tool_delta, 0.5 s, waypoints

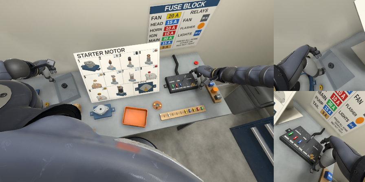R 352 635 401, -1 100 4, -36 -4 93, 69, tips 15 -11 123, 15 103 124, 7 43 74, -10 40 66, -21 39 59. L -440 548 369, 0 100 0, 32 0 -95, 44, tips 15 -17 124, 23 -77 125, 6 -76 125, -10 -40 66, -21 -39 60. Base. Head 23 63. Camera 708, 0 89 45, 100 0 0

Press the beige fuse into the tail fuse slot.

R501499502498503513484t500512501i500489500m500500500r500500500l501500500 L500500500500500500501t500500500m500501500r500500500l501500500 B500500500 E500500
